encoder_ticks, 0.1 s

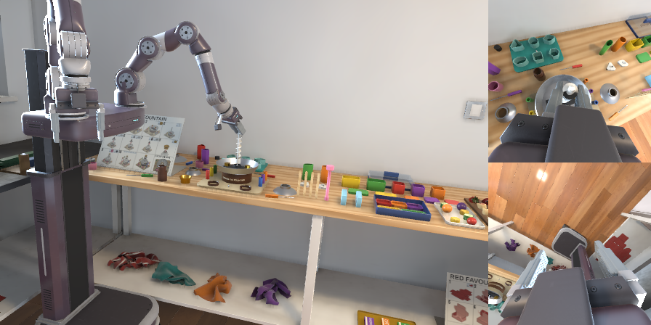R joints 46 0 26 112 0 42 0, 277 -408 1136, 0 0 -100, -71 -70 0, 94. L joints 13 33 21 107 68 -36 -26, 483 411 1047, 33 63 -70, 88 -48 -1, 26. Torso joints 828. Base. Camera 922 -1208 1337, -24 94 -25, 96 26 6
2567,2050,2342,3321,2052,2529,2045,94,2198,2429,2281,3268,2821,1643,1756,26,828,0,0,2048

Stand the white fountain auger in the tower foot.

2568,2049,2342,3322,2052,2529,2045,94,2200,2440,2294,3259,2799,1638,1780,20,828,0,0,2048
